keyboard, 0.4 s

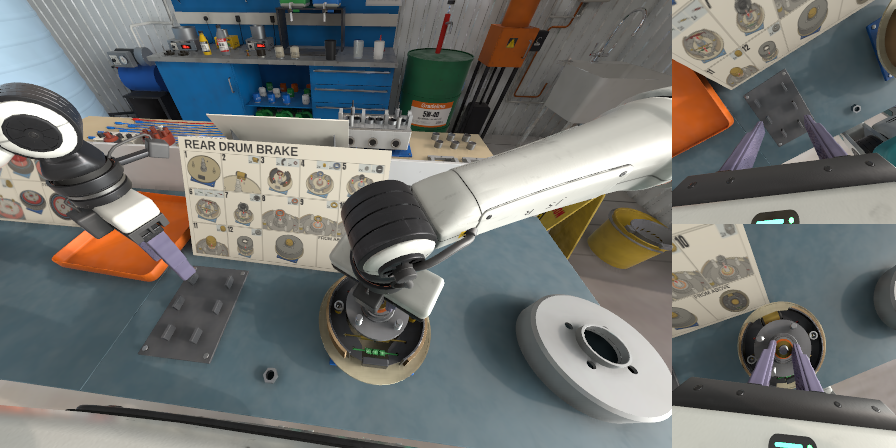R 80 383 178, 16 96 22, 81 0 -58, 30. L -309 356 235, 0 100 0, 87 0 -49, 74. Base. Head 6 47. Camera 538, 0 73 68, 100 0 0

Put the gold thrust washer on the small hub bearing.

R> f9 x30
